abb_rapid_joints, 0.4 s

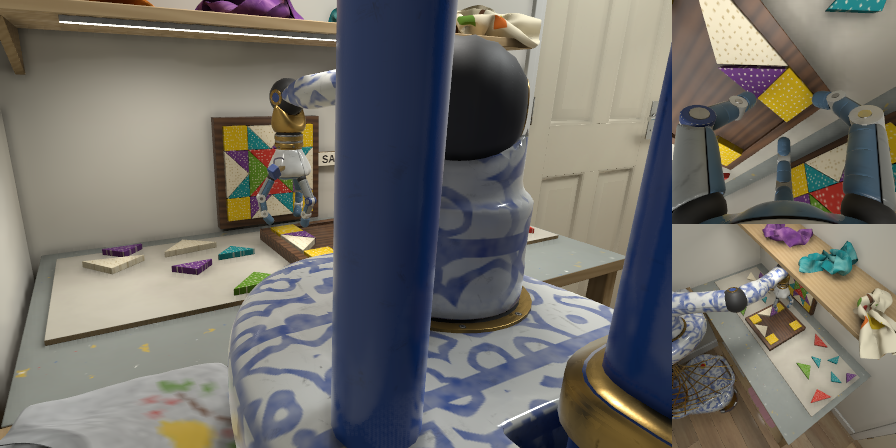R joints 40 82 76 67 -78 81 7, 645 -89 65, 0 -1 -100, 95 31 0, 72, tips 0 -44 147, 39 22 147, -38 22 147. Torso joints 544. Base. Camera -238 275 339, 84 -45 -29, -47 -88 2
MoveAbsJ [40.2,82.1,76.1,67.1,-77.7,80.6,6.8], vmax, fine, tool0;
g_MoveTo 71.9;
Set_thumb [0.0,-43.8,146.7];
Set_index [38.5,21.9,146.8];
Set_middle [-37.9,21.9,146.6];
Set_torso [544.3];
Set_base [0.0,0.0,0.0];

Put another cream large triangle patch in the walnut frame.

MoveAbsJ [31.0,82.3,76.8,69.4,-78.1,80.6,7.7], vmax, fine, tool0;
g_MoveTo 72.5;
Set_thumb [0.0,-44.2,146.7];
Set_index [38.4,21.7,146.8];
Set_middle [-38.1,22.1,146.6];
Set_base [0.0,0.1,0.0];
